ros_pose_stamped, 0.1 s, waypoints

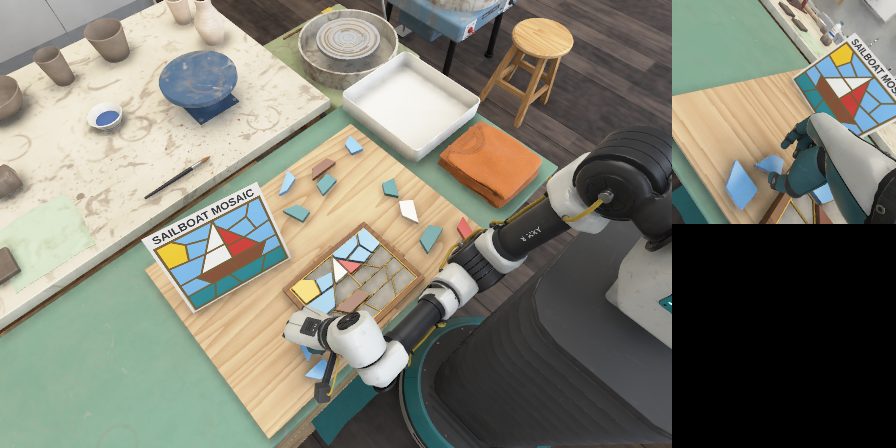R 423 -405 53, 1 -2 -100, 38 -92 2, 24, tips 15 20 125, 15 73 126, 6 43 74, -10 40 66, -21 39 60. Base. Camera 499 -209 924, -32 -37 -87, -73 68 -1
pose: {position: {x: 0.4234, y: -0.4050, z: 0.0529}, orientation: {x: 0.981, y: 0.195, z: 0.002, w: 0.012}}
gripper: {position: 0.0237}
thumb: {thumb_x: 0.0153, thumb_y: 0.0196, thumb_z: 0.1246}
index: {index_x: 0.0152, index_y: 0.0731, index_z: 0.1257}
middle: {middle_x: 0.0064, middle_y: 0.0434, middle_z: 0.0739}
ring: {ring_x: -0.0097, ring_y: 0.0400, ring_z: 0.0662}
little: {little_x: -0.0209, little_y: 0.0391, little_z: 0.0596}
base: {forward: 0.0000, left: 0.0000, turn_left: 0.000}

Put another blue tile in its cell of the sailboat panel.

pose: {position: {x: 0.4214, y: -0.4048, z: 0.0316}, orientation: {x: 0.981, y: 0.193, z: 0.004, w: 0.014}}
gripper: {position: 0.0149}
thumb: {thumb_x: 0.0152, thumb_y: 0.0256, thumb_z: 0.1246}
index: {index_x: 0.0152, index_y: 0.0659, index_z: 0.1258}
middle: {middle_x: 0.0064, middle_y: 0.0435, middle_z: 0.0736}
ring: {ring_x: -0.0098, ring_y: 0.0400, ring_z: 0.0660}
little: {little_x: -0.0213, little_y: 0.0393, little_z: 0.0581}
base: {forward: 0.0001, left: 0.0001, turn_left: 0.000}
